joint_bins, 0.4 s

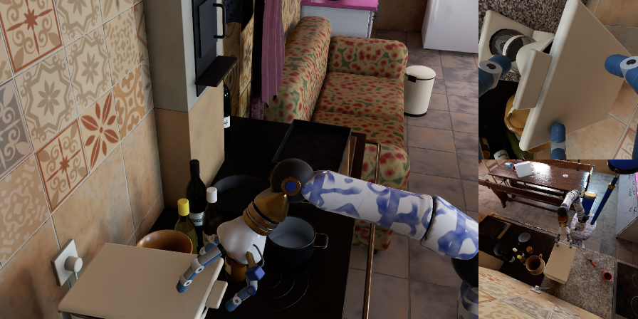R joints -92 -26 -87 81 -7 66 2, 549 -75 407, 53 31 -79, 85 -15 51, 104, tips 0 -60 147, 52 30 147, -52 30 147. Torso joints 529. Camera 323 505 1074, 23 -81 -54, -96 -27 0

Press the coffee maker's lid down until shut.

110 135 109 131 119 134 141 186 128 128 128 128 128 128 128 128 128 128
